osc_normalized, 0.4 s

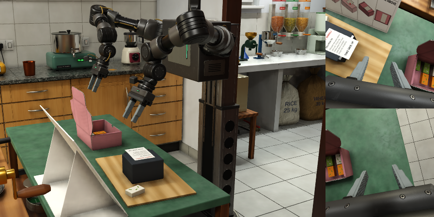R 491 -262 187, 42 0 -91, 0 -100 0, 60. L 520 286 178, 54 4 -84, 13 -99 4, 54. Base. Camera 1121 1677 618, -46 -85 -26, -88 47 0

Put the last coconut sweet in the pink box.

[0.000, 0.000, 0.000, 0.000, 0.000, 0.000, -0.09, 0.108, 0.542, -0.119, 0.056, 0.096, 0.087, 0.02, 0.000, 0.000, 0.000]
